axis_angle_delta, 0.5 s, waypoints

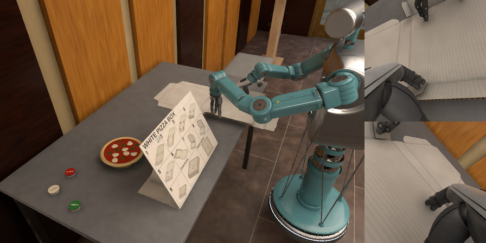R 553 -93 15, 3 1 -100, 98 21 3, 96, tips 15 -11 123, 22 106 124, 4 106 125. L 591 173 56, -21 30 -93, -53 76 37, 96, tips 15 12 123, 21 -105 125, 4 -106 125. Base. Camera 206 1326 885, 37 -72 -59, -89 -45 -2

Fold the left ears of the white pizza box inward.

right position: -0.1 -0.1 -1.1; rotation: -0.17 0.98 0.14 1.6; thumb: 0.1 0.3 0.1; index: 0.0 0.0 0.0; middle: 0.1 0.1 0.1
left position: 0.8 -2.2 4.2; rotation: 0.00 -0.02 1.00 4.2; thumb: 0.0 0.0 0.0; index: 0.0 -0.2 -0.1; middle: 0.0 0.0 0.0
base: 0.0 0.0 0.0
